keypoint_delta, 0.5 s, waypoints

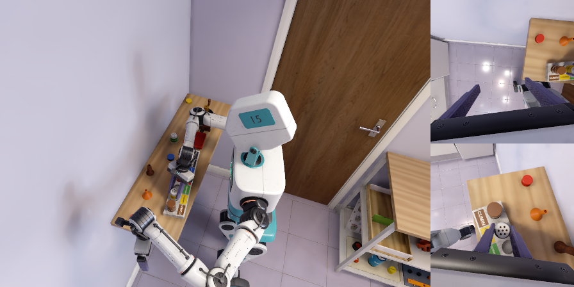R -96 1264 738, -21 94 -27, -78 0 62, 41. L -155 1100 395, 0 100 0, 7 0 100, 128. Base. Camera 1335, 7 76 65, 100 -9 0

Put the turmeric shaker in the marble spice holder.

R500520501494499505506499495
